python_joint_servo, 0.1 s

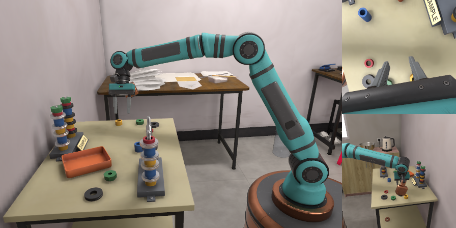R joints 12 26 76 24 84 74, 894 -88 94, -1 41 -91, 100 0 0, 48. Camera 669 1002 489, 1 -94 -35, -100 0 -1
arm.servo_j([0.213, 0.459, 1.321, 0.419, 1.468, 1.287])
arm.gripper.move(0.048)

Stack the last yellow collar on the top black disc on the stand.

arm.servo_j([0.263, 0.525, 1.242, 0.409, 1.497, 1.248])
